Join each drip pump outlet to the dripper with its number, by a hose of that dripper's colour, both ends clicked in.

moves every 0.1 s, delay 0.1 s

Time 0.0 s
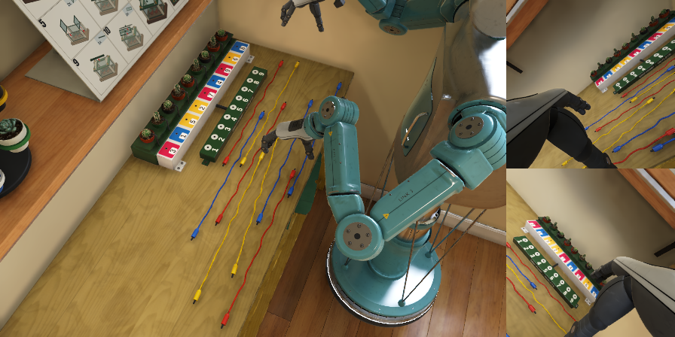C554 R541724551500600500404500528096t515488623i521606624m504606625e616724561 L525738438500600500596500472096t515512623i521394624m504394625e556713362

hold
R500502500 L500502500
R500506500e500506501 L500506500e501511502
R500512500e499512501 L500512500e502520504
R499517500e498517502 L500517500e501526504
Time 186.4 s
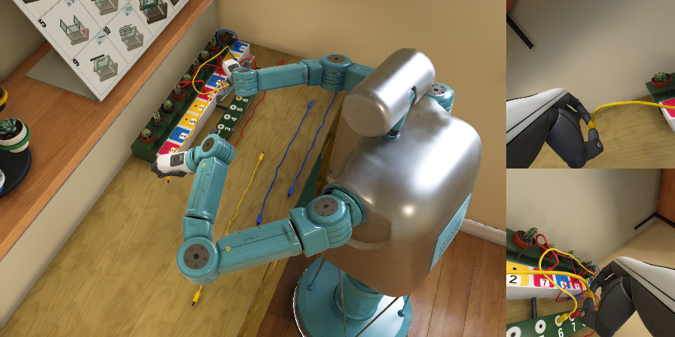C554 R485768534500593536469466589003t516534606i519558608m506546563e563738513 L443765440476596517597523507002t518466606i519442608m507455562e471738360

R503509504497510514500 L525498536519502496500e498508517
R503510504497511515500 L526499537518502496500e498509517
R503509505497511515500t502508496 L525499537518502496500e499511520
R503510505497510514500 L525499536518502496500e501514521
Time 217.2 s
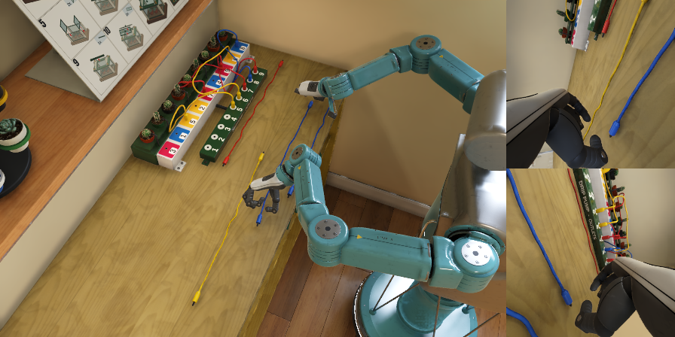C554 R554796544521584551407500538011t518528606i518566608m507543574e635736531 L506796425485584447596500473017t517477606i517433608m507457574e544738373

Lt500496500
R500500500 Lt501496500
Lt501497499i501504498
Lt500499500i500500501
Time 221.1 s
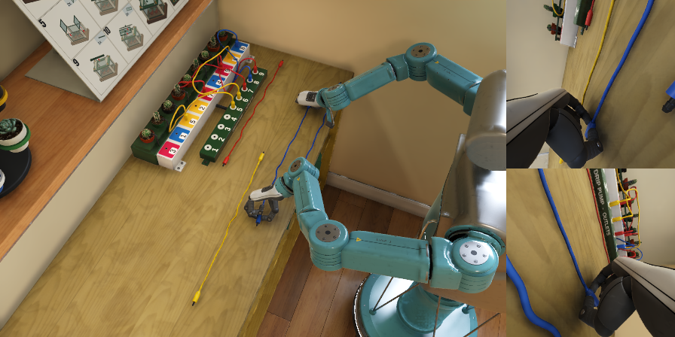C554 R554807545521584550408500538000t518536605i519558607m507543565e634742529 L505807425485584448596500472001t518465606i518441607m507457565e546745373

R499474496499501502500t502514492i503485491m500501498 L502486503
R499464496497502504500t501510495i502488494m500501498e506483506 L502479503501500500500t501485491i503514491m500499499
R501459493495504506500t501507496i501491495e509481507 L501474501505499500500t500489494i502511494m500499498
R504459487493505508500i502491495m500501499e512484507 L499471498509498499500t499492496i501507496
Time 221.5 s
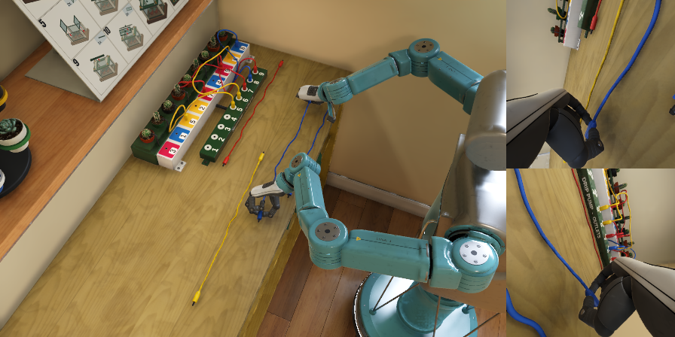C554 R554798543519585548408498540000t518536606i518558608m507544563e635738531 L506802426485584448596500472001t519465606i518442607m507455563e545743373

R507465477492505510500e512489506 L500468494511498499500
R509473469492505510500 L504468492512498499500m500500501e493484473
R509480462493505509500t501510495i502489494m500500501 L508469491513498499500e494486471
R509484459493506509500t501512494i502488493 L512471491513498499500t500490494i502510494e497489471
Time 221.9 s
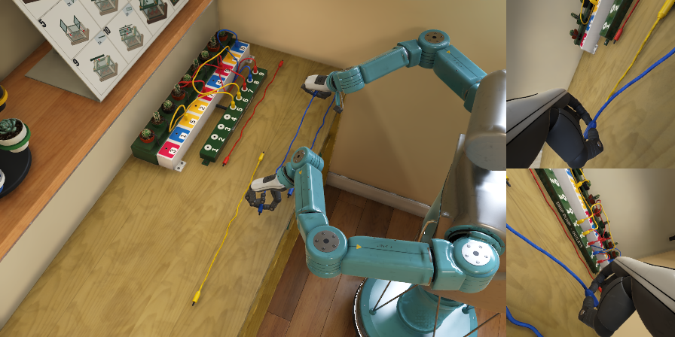C554 R556783533509592538412490547001t518535606i519558608m507545562e640733534 L507789424487591461597503475002t518465606i518442608m507455561e542736364

R509485457492506509500t502514492i503486491 L516474489513498498500t501488493i503512493
R509485457492505509500t502516491i503484490 L519476488513498498500t501486492i503513491
R508487458493505509500t502512494i503488493m500500499 L519480487513498499500t501489494i501512493
R507488463494505508500 L517482488511498499500t502488494i497512492
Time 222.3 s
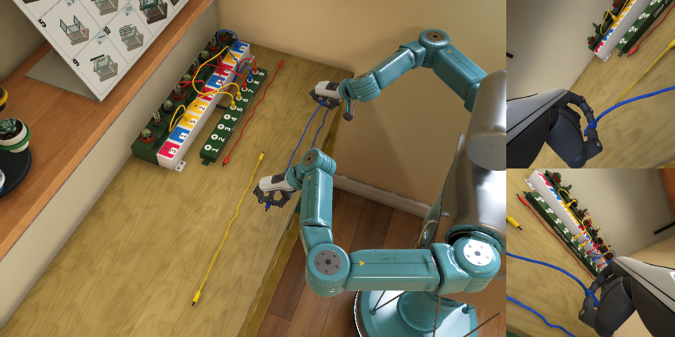C554 R560776515498596527418483555001t518536605i518558608m507545563e639733533 L514778420490597480597506478000t517464605i524443608m507455562e541733351

R504493478496503505500t502513493i501486491 L511489493506498499500t503486493i500515490
R501498493t502509496i495490494 L504496498t503487494i497513491
R500501500t503506497i495492495 Lt504491496i496510493m500500499
Lt504495498i499508495
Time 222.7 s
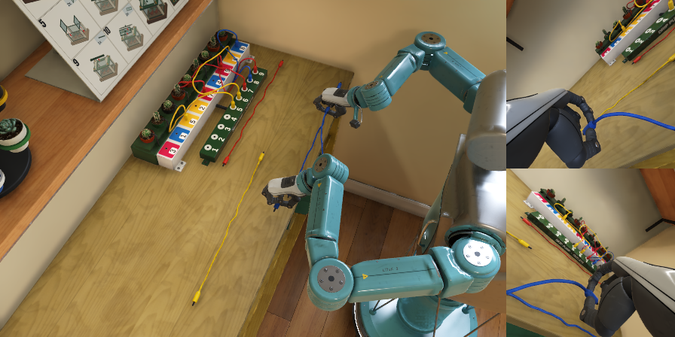C554 R561772504491597522423480560000t516536605i520558608m507545562e636733532 L519773417491599490598507481000t515464605i521442608m507455562e541732344

hold
Lt502493497
hold
hold
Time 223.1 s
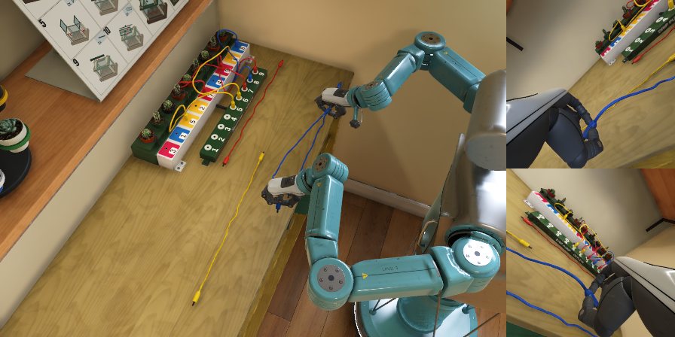C554 R561773504492597522422480560001t518535606i519557608m507545562e636733532 L518773417491599490598507481002t518465606i519442608m507455562e541732344

hold
hold
hold
hold
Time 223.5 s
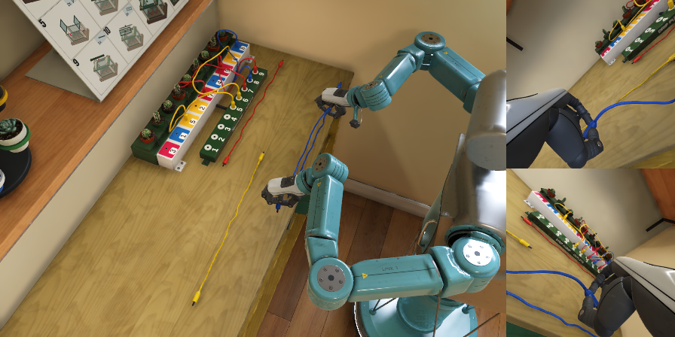C554 R561773504492597522422480560001t518535606i519557608m507545562e636733532 L518773417491599490598507481002t518465606i519442607m507455562e541732344

hold
hold
hold
hold
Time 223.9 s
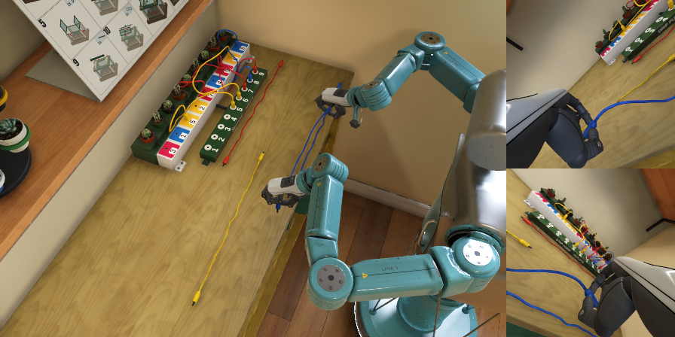C554 R561773504492597522422480560001t518535606i519557608m507545562e636733532 L518773417491599490598507481002t518465606i519442607m507455562e541732344

hold
hold
B502500500
B509499500
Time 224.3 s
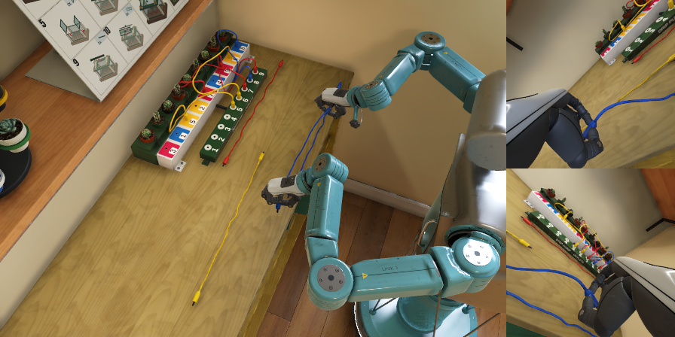C554 R561773504492597522422480560001t518535606i519557608m507545562e636733532 L518773417491599490598507481002t518465606i519442607m507455562e541732344

R499500500 B521498500
B534497501
B545496501
B553496501
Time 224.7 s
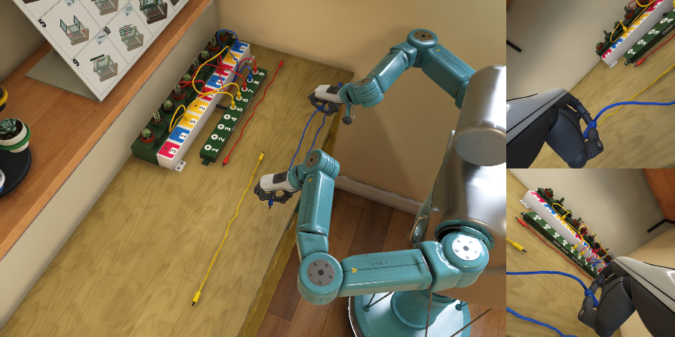C554 R554772508491597522422480560001t518535606i519557608m507545562e628733536 L511772421491599490598507481002t518465606i519442607m507455562e534732348

B558495502
B560495502
B559495501
B555495501
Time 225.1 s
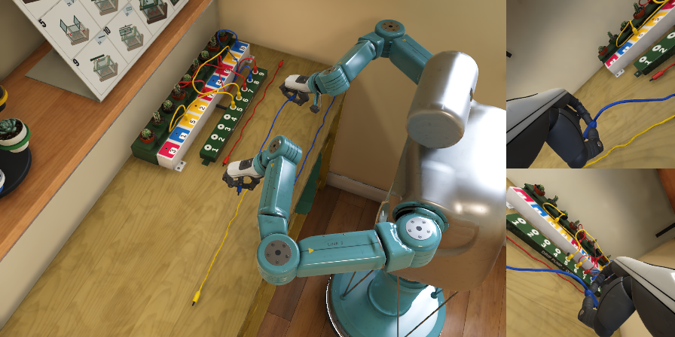C554 R530773520492597522422480559001t518535606i519557608m507545562e605733548 L488773433491599490598507482002t518465606i519442607m507455562e512732360

B549495501
B540496501
B529498501
B516499501
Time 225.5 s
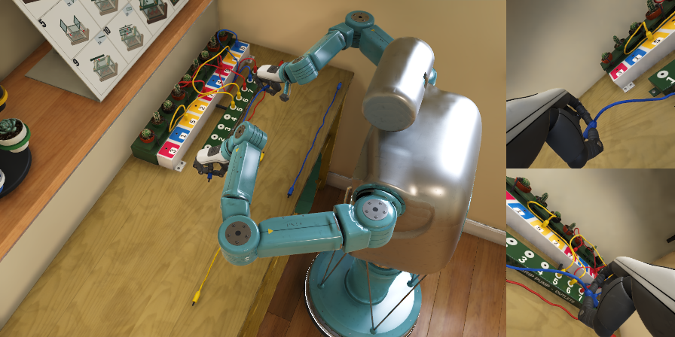C554 R510773531492597522422480559001t518535606i519557608m507545562e585733559 L468773444491599490598507482002t518465606i519442607m507455562e492732371

hold
hold
hold
hold
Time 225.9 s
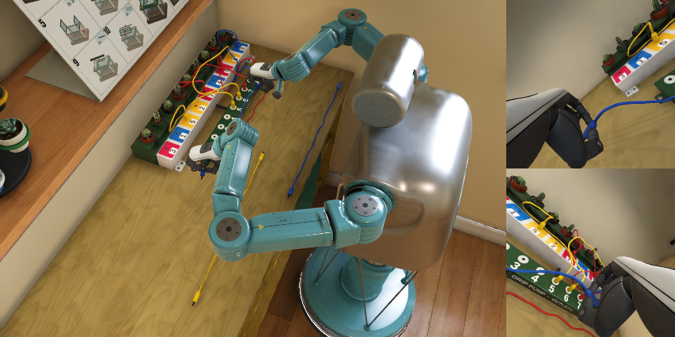C554 R507772533491597522422480559001t518535606i519557608m507545562e581733561 L465773445491599490598507482002t518465606i519442607m507455562e489732372

hold
hold
hold
hold
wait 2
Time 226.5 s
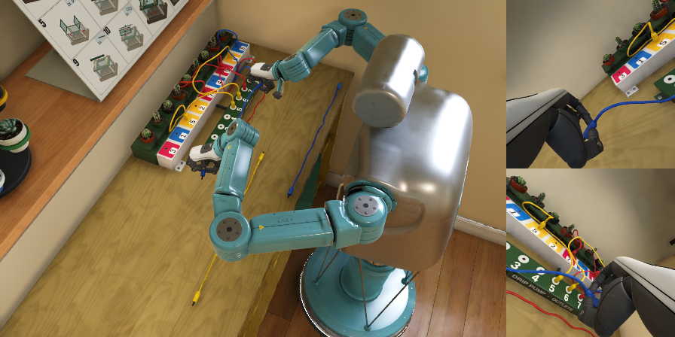C554 R507773533491597522422480559001t518535606i519557608m507545562e581733561 L465773445491599490598507482002t518465606i519442607m507455562e489732372

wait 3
R498500503497504505500 L501503514507499499500
R497499507493509510500 L502505527514497498500
R497499509491510512500 L503506533517497498500
R496499509492510513500 L503506534518497498500t501491496i502510493m500500501
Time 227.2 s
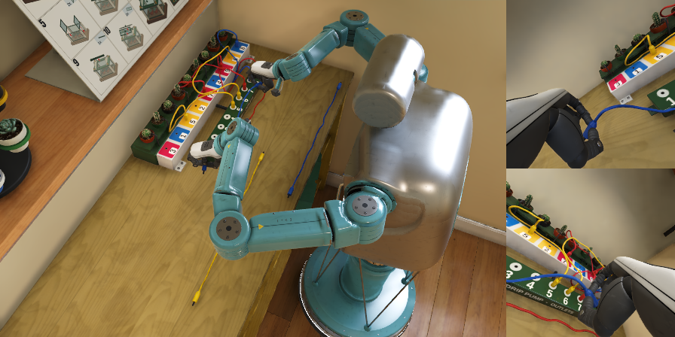C554 R506772534484597516429477567001t518535606i519557608m507545562e583735561 L466774453493600503599507486002t518465606i519442607m507455562e489735374

R496500508492511513500 L503506534518497498500t501489495i502512492
R496500508492511513500 L503507534518497498500t501487494i502513491e502514512
R497499509492510513500 L502507533518496498500t501485493i501515490e502514511
R497499508492510512500 L503507533518496498500t502483491i502516488e503516512
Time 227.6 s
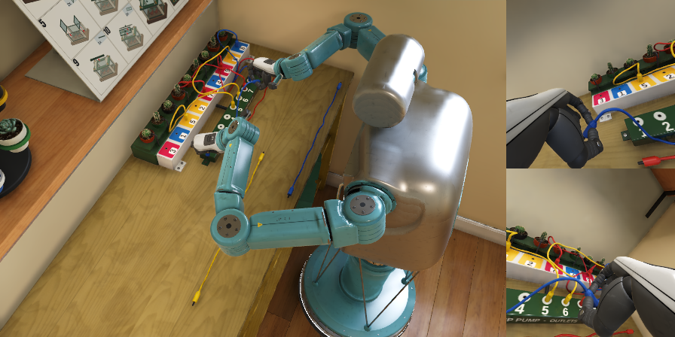C554 R503772538467594509446473580001t518535606i519557608m507545562e587738562 L467777469496596528600506492001t518465606i520443607m507455562e489741380

R496500508492510512500 L503506534518497499500i503517488
R496500509492510512500 L503506534518497499500
R496499509492510513500 L503507533518497498500
R496499508492510513500 L503507533518497498500
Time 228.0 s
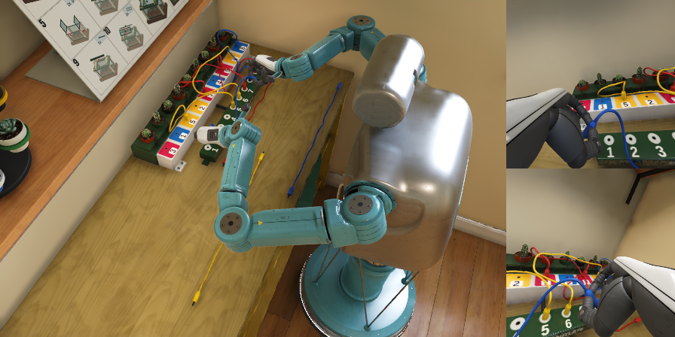C554 R501771541451587504463475590001t518535606i519557608m507545562e590741563 L469779484497585552600504499001t518464605i519443607m507455562e491749385

R496500507492510512500 L503507533517497498500e508518516
R496500508492511512500e502504499 L503507534517497498500e509517518
R496499508492511513500 L502507534518496498500t502485492i503516489e512520519
R496500508492510513500 L503507533518496498500t502484491e514521520
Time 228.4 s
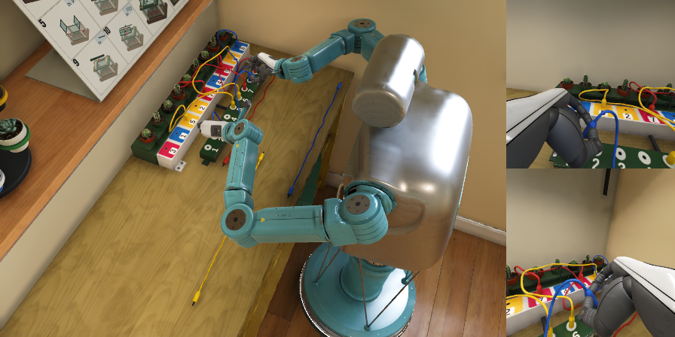C554 R499771545436577503482481597001t518535606i519557608m507545562e592744563 L470782500497569572600500504001t518464605i519443607m507455562e495757393

R496500508491510512500 L503506533518497498500t502483491i504517488e516521521
R496499508492510512500 L503506534518497499500e518520523
R496500507492510512500 L503507532516497499500e518518523
R496500507492510512500 L502506527514497499500e517515522
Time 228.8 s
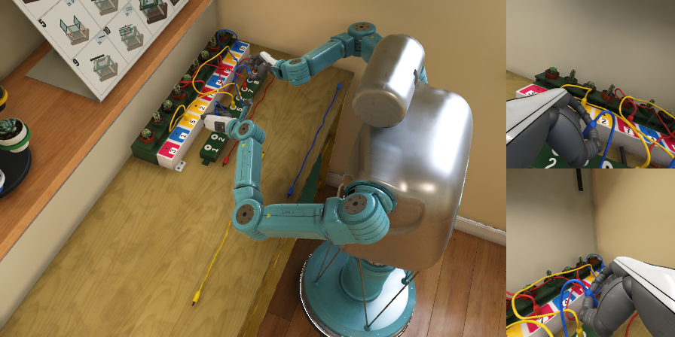C554 R497770548423564505500492600001t518535606i519557608m507545562e592747562 L472784515495548587600495508001t518464605i518443607m507455562e502765402

R497499505495506507500 L501503516509498499500
R499500502499502502500 Lt502485492i504516488
Lt501489495i503513491m500500499
Lt500493497i502509494
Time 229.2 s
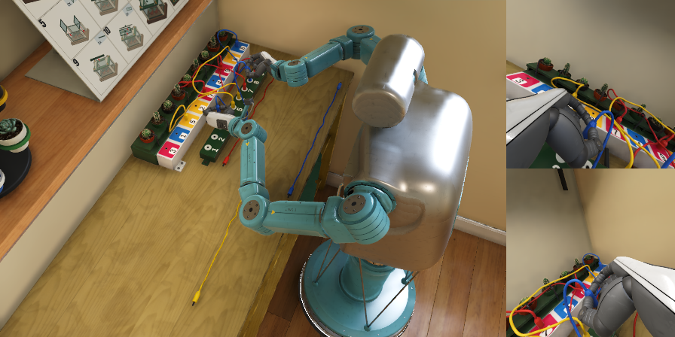C554 R496770550418557508508498600001t518535606i519557608m507545562e592749561 L472784521494539592599492510001t518464605i518443607m507455562e507770408

R500500500500500500500 Lt500494498i502508495
hold
Lm500500501
hold
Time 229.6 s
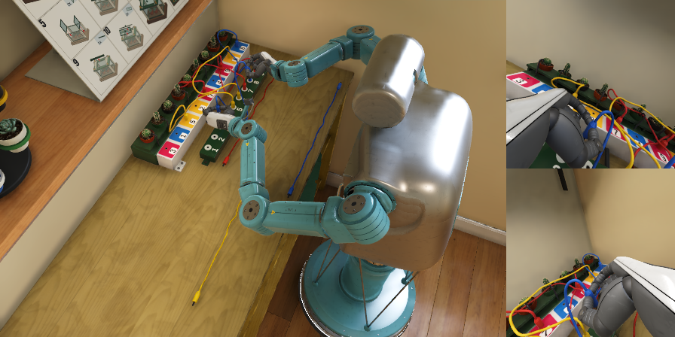C554 R496770550418557508508498600001t518535606i519557608m507545562e592749561 L472784521494539592599492510002t518465606i519442607m507455562e507770408

hold
L508504506
L516509512501500501500
L517513514501500502500
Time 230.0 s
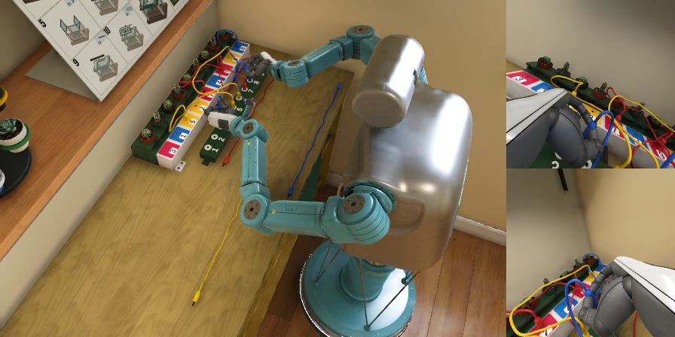C554 R495770550418557508508498600001t518535606i519557608m507545562e592749561 L474785523494539592599493510002t518465606i519442607m507455563e507770408

L513515511501499502500
L508516506
L503514502501500501500
L501508500
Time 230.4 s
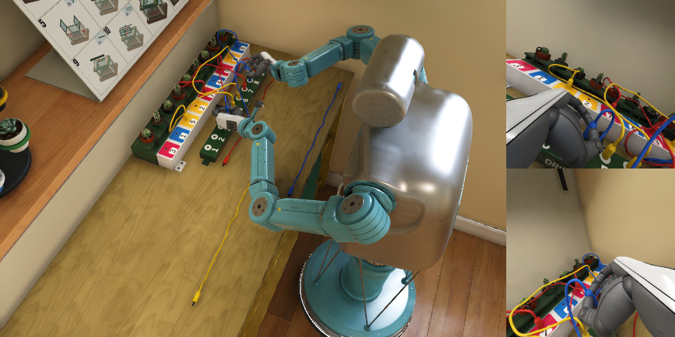C554 R496770550418557508508498600001t518535606i519557608m507545562e592749561 L479792526492537592599495510002t518465606i519442607m507455563e513774413

hold
hold
L500500500
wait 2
L499501500e497496501
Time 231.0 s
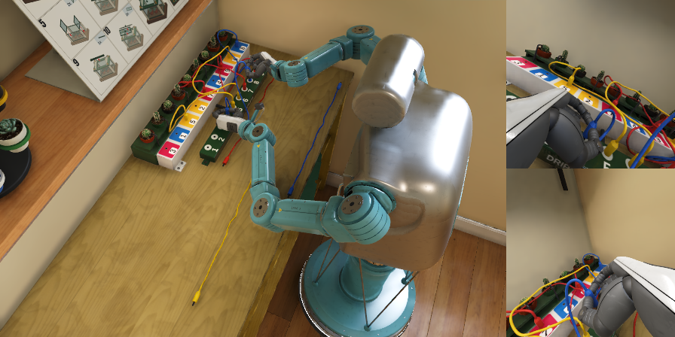C554 R495770550418557508508498600001t518535606i519557608m507545562e592749561 L479793526492537593599495510002t518465606i519443607m507455563e514775413

L498501501e497496501
L498501501
L500503500
L500505500
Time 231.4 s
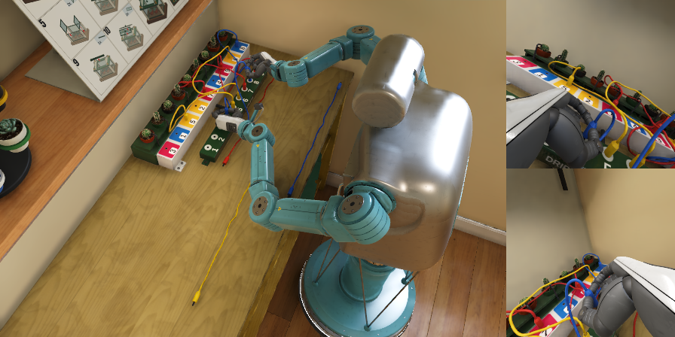C554 R495770550418557508508498600001t518535606i519557608m507545562e592749561 L479794527492537593599495510002t518465606i519443607m507455563e513774413

L500506500
L500505500
R500500500 Lt501491496i501510494
Lt501489494i501512492
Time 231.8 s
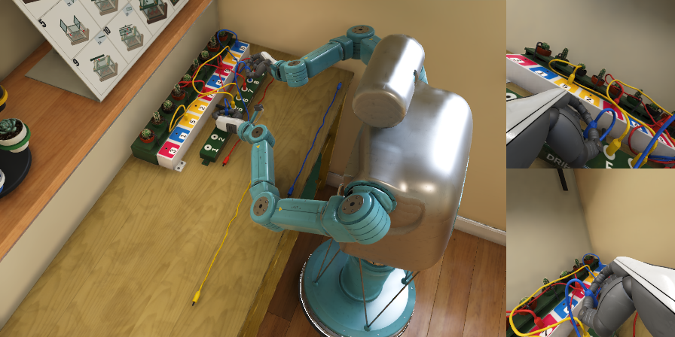C554 R496770550418557508508498600001t518535606i519557608m507545562e592749561 L479795527492537593599495510002t518465606i519442607m507455563e514775413

Lt501487493i502513491
Lt501485492i501515489
Rt500508497i502491494m500500501 Lt502483491i498515490
Lt503482491i501517488
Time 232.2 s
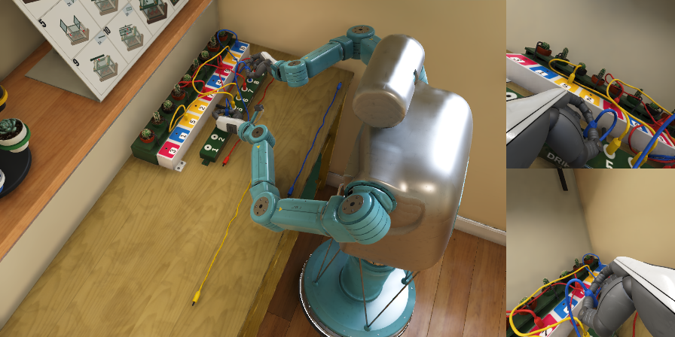C554 R496770550418557508508498600001t518535606i519557608m507545562e592749561 L479795527492537593599495510001t518465605i521443607m507455563e514775413

hold
Lt502483491
hold
hold
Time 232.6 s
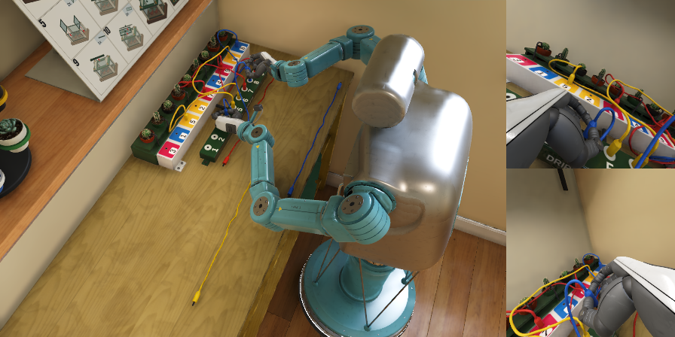C554 R496770550418557508508498600001t518535606i519557608m507545563e592749561 L478795527492537593599496510001t519465606i518443607m507455563e514775413

L502504499
L502505499e498498500
hold
hold
hold
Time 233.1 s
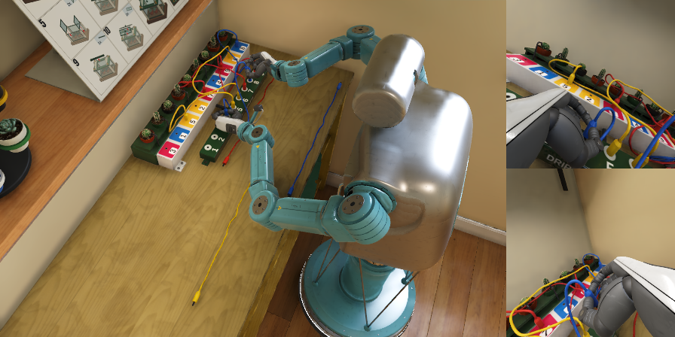C554 R496770550418557508508498600001t518535606i519557608m507545563e592749561 L478795527492536593599496510001t519465606i518443608m507455563e513774413

hold
hold
hold
hold
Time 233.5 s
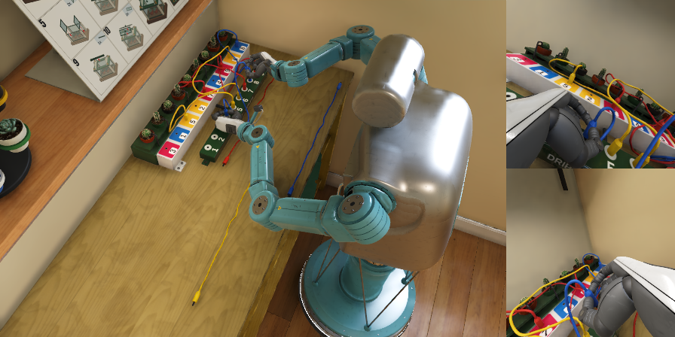C554 R496770550418557508508498600001t518535606i519557608m507545563e592749561 L478796527492537593599496510001t519465606i518443608m507455563e513774413

hold
L503507500
L504510500e500499501
L504512499e498498500
L504513499e499499500
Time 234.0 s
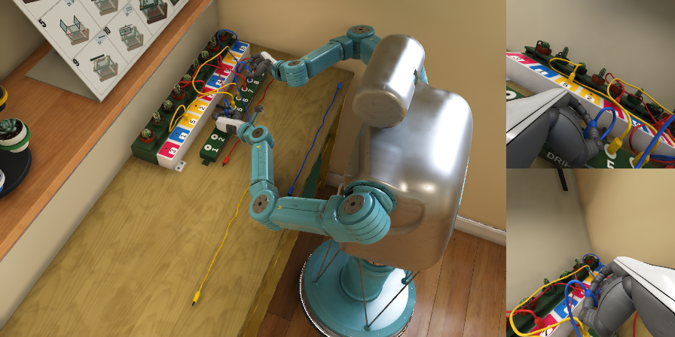C554 R496769550418557508508498600001t518535606i519557608m507545563e592749561 L479796527492536593599496510001t519464606i519442608m507455563e513773414

L503514499t501483489i504517488
L504514499
L504516499t500482490i504519488
hold
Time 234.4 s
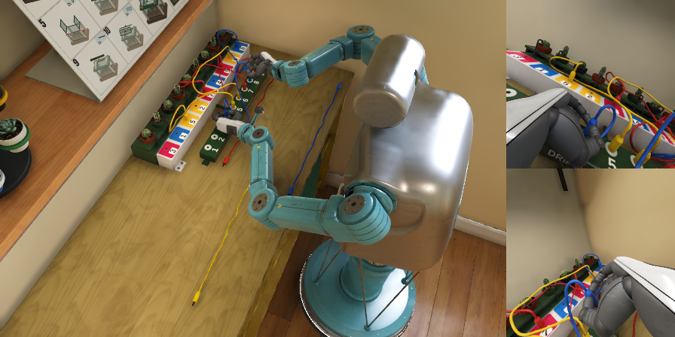C554 R496770550418557508508498600001t518535606i519557608m507545563e592749561 L479797527492536593599496510000t521463604i518442608m507455563e513772414

L502511499
L502509499
hold
Rt502508497
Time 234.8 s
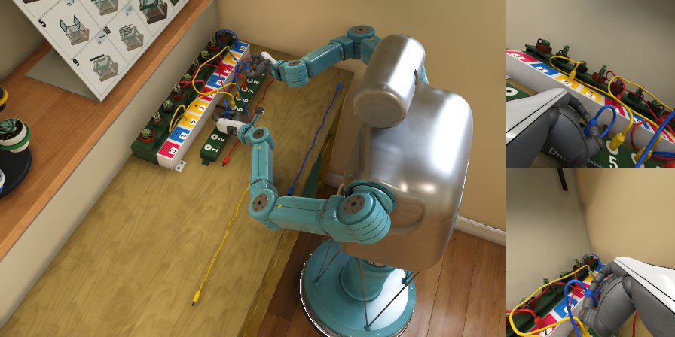C554 R496770550418557508508498600001t518535606i519557608m507545563e592749561 L479798527492537593599496510000t521463605i519442608m507455563e513773414

hold
hold
hold
L503512499
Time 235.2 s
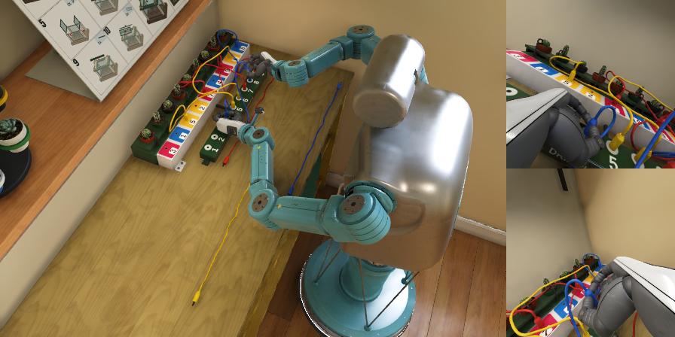C554 R496770550418557508508498600002t518535606i520557608m507545563e592749561 L479798527492536593599496510000t521463605i519442608m507455563e513773414

L504514499
L504512498
L503510498499500498500
hold
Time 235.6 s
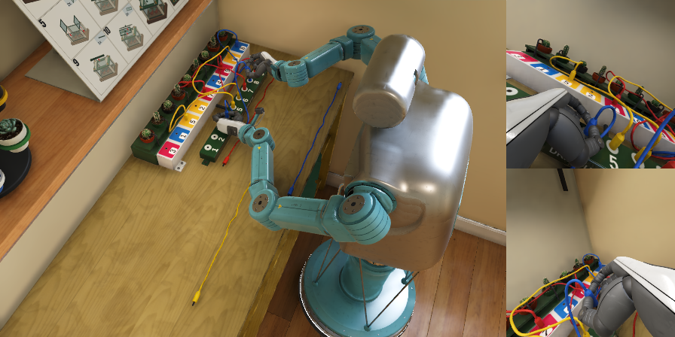C554 R496770550418557508508498600002t518535606i520557608m507545563e592749561 L479798527492536593599497510000t521463605i519441608m506454563e513773414

hold
R484504509500495503500 L503505499
R468508517500490506500 L503502499t499490495i502512492m500500502
R459511522500487507500t502509496 L502501499t498506502i499496498m500502507e504506498
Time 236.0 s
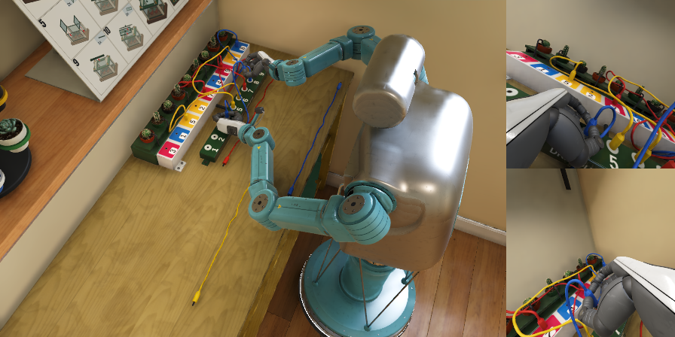C554 R491771552417555504503498600001t518535606i520557608m507545563e592749561 L479798527492537593599496510000t520463605i518441608m507454563e513773414

R456511524500486508500t502511495i501489493 L502500498t496517502i498484499m500501507e505507497
R455511524500486508500t502513493i502487491 L503494493t497519502i498482499m500501505
R457511523500486508500t502515492i503486490e485504493 L502484487t496516500i498485500m500500504
R463510520500488507500t502517491i504484489e483503492 L501471483t498507499i499495500m500500506
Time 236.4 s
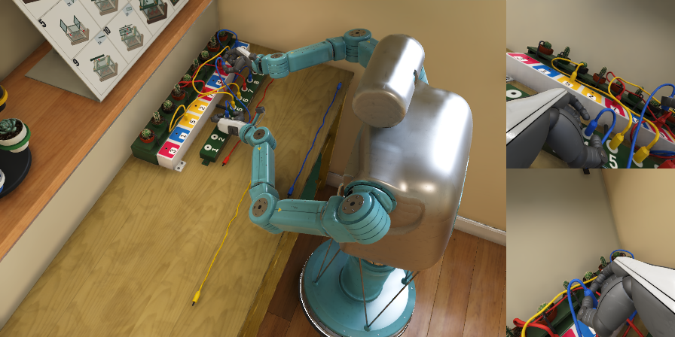C554 R472775562412546487483497599001t519535606i518557607m507545563e590751560 L480796525493537592599495510023t517479607i516426607m507456570e513775412

R471507516500491506500t502519490i504483488e483504491 L500460483499500500500t500502499m500500504
R484505509500495504500e489504494 L499455480495501501500t501500500
R494502503t501520488i504482488 L498455474490502502500
Rt501518489i504483489 L495468463488503502500
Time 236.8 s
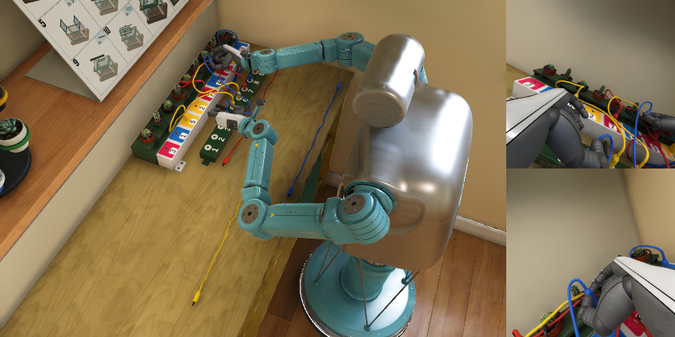C554 R462778567411539477473495596000t520536606i518557607m507545563e583753557 L480779516493542591600497510028t516483606i516423607m507456574e506770404

Rt500514492i503486492m500500499 L491483453488503501500e479480461
Rt500510495i502490495m500501498 L488494447488502501500e482481455
Rt500509496i502491495m500500499 L488498446488502502500e487483453
L488500446488503502500e492484453
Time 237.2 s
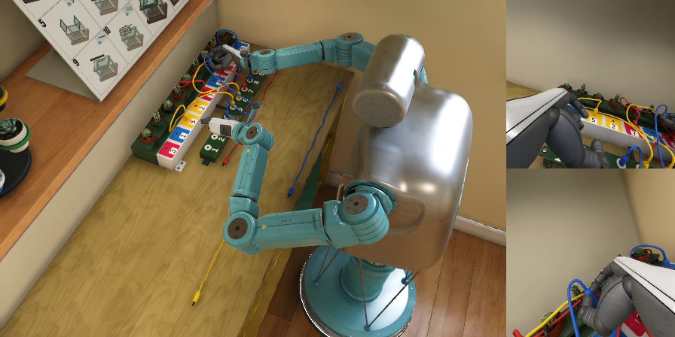C554 R462778567411539477473495596001t519536606i518558608m507546561e583753557 L476772495494557582600501506028t516483607i516423607m507456574e496761389

Ri502490495m500500501 L488501446487503502500e495482453
L488500446487502502500e498480453
L488500447488502501500e502480454
L488500447488502501500e506480454
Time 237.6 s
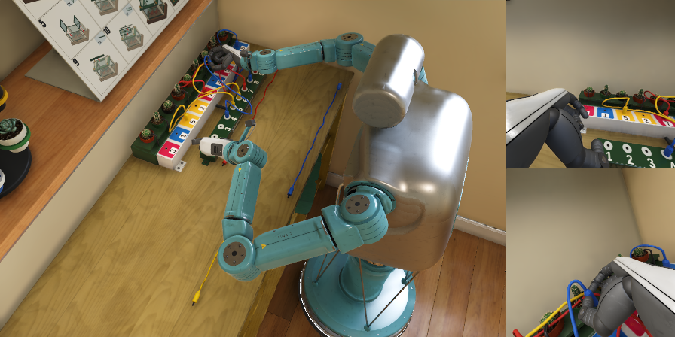C554 R462777567411539477473495596001t518536606i519558608m507545562e583753557 L471772472495571570600505502028t516483607i516423607m507456574e494754369

L488500447488503502500e510480456
L489500447488503502500e513480457
L489500447488502501500e515480459
L488500448488502501500e518481461
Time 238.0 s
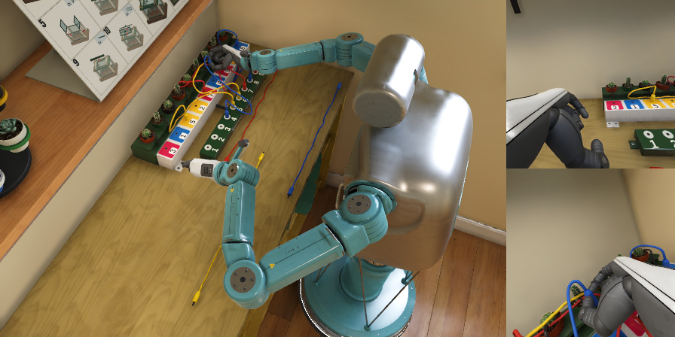C554 R462778567411539477473495596001t518536606i519558608m507545562e583753557 L465773448495582557600508497028t516483607i516423607m507456574e498745349

L488499448488502502500e520480465
L490499451489502502500
L491500458491502501500
L494500475494501500500
